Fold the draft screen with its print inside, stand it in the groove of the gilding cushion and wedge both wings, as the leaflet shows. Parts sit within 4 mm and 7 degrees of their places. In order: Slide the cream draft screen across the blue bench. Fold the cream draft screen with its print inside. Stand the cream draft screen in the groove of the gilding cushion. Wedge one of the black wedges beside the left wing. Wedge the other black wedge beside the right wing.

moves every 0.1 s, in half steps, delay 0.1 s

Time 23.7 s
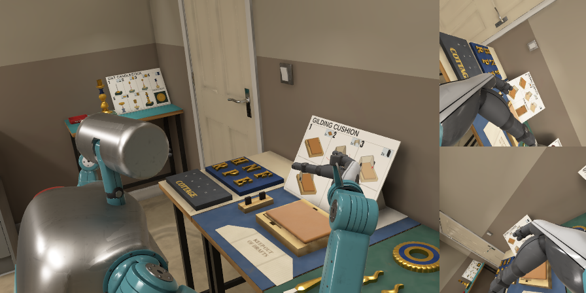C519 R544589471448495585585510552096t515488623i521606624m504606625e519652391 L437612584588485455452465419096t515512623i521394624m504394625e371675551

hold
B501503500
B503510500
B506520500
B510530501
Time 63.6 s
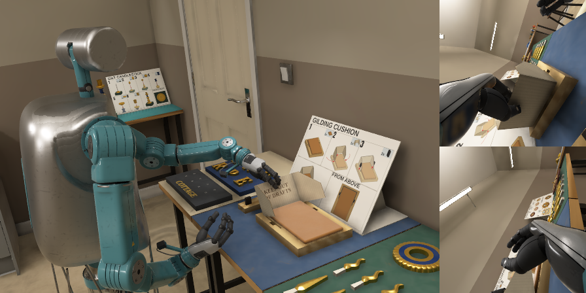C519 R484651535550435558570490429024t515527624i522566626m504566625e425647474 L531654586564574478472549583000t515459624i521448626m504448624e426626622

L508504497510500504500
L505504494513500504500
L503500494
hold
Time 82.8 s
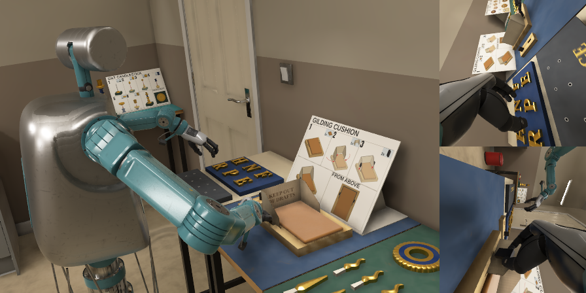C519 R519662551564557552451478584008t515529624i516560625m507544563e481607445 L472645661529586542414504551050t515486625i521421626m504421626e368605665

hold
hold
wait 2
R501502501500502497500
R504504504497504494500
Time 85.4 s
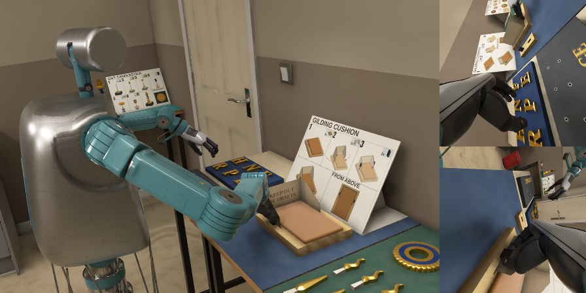C519 R523667554554582518460506592008t516529624i516560625m507544563e489609458 L472645661529586542414504551050t515486625i521421626m504421626e368605665

hold
hold
hold
R500502500500500503500
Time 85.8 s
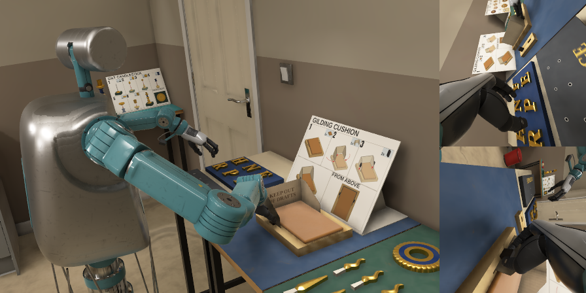C519 R523667554557580519461506592008t515529624i516561625m507544563e488609457 L472645661529586542414504551050t515486625i521421626m504421626e368605665

hold
hold
R504502501493500513500
R509500503491502524500t503518494m500501500
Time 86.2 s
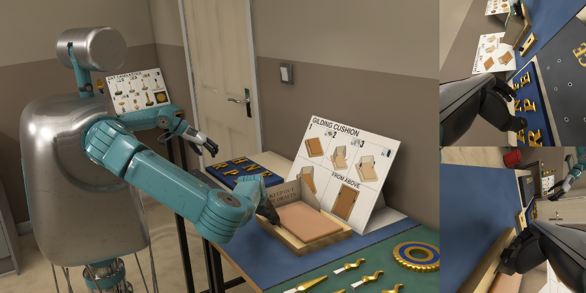C519 R523667554555582519460506592008t515529624i516561625m507544563e488609457 L472645661529586542414504551050t515486625i521421626m504421626e368605665

R507500501492500520500
hold
hold
hold
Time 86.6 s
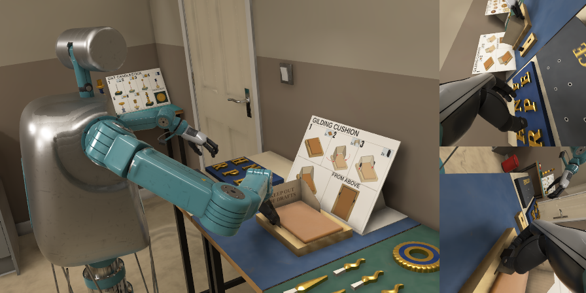C519 R523667554545588515460505591008t516529624i516561625m507545563e491607460 L472645661529586542414504551050t515486625i521421626m504421626e368605665

hold
Rt501509498i501491497
Rt500501500i500500501
Rt500499500i500501500
Rt500498500i500501500
Rt500498500i500502499
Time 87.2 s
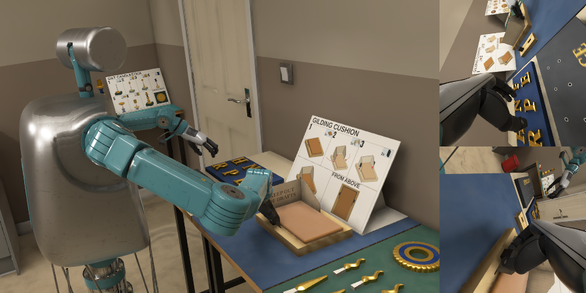C519 R523667554545588515460506591011t516528624i515563626m507545563e491607460 L472645661529586542414504551050t515486625i521421626m504421626e368605665

R501502501t500497500i500502500
Rt500491500i500511500m500498503
Rt499483500i500519500m500499503
Rt499479500i500524499m500499508
